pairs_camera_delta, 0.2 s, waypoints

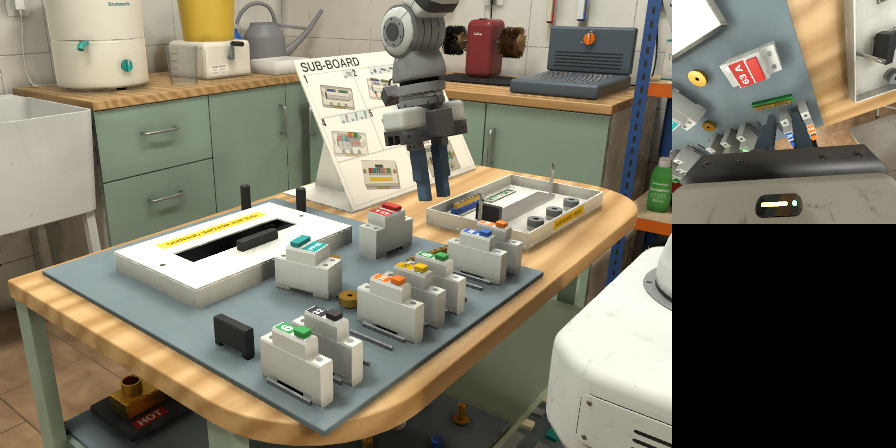R 140 -48 905, 15 98 16, 87 -21 45, 22. Base. Camera 373, -1 -94 -34

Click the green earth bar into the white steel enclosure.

position x=-12 y=+48 z=-10 rotation rx=-2.5 ry=-6.6 rz=-1.9 | base forward=-1 left=+0 turn_left=+0.1
